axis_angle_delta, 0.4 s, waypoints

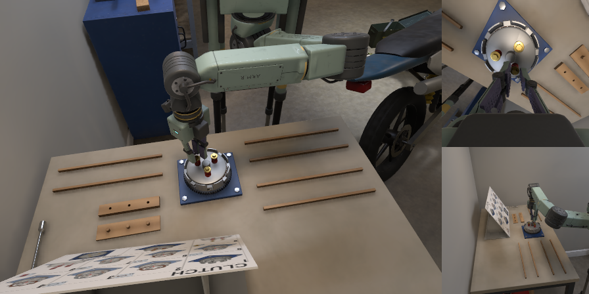R 625 -144 104, 0 0 -100, 79 -62 -1, 17. Base. Camera 1059 -29 661, -63 -7 -77, -7 100 -4

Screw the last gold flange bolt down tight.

position: 0.0 0.1 0.0; rotation: 0.00 0.00 1.00 55.9
base: 0.0 0.0 0.0
